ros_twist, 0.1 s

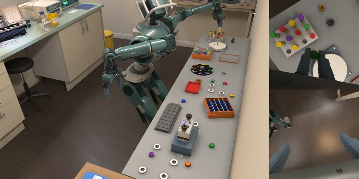R 57 -589 192, 0 0 -100, 0 -100 0, 110. L 360 710 161, 22 24 -95, 74 -68 0, 17. Base. Camera 682 -1494 915, -40 73 -55, 89 45 -5

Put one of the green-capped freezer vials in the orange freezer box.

right_twist: {linear: {x: 0.000, y: 0.000, z: 0.000}, angular: {x: 0.00, y: 0.00, z: 0.00}}
right_gripper: {position: 0.110}
left_twist: {linear: {x: 0.068, y: -0.221, z: 0.000}, angular: {x: 0.03, y: -0.01, z: -0.09}}
left_gripper: {position: 0.012}
cmd_vel: {linear: {x: 0.000, y: 0.000}, angular: {z: 0.00}}
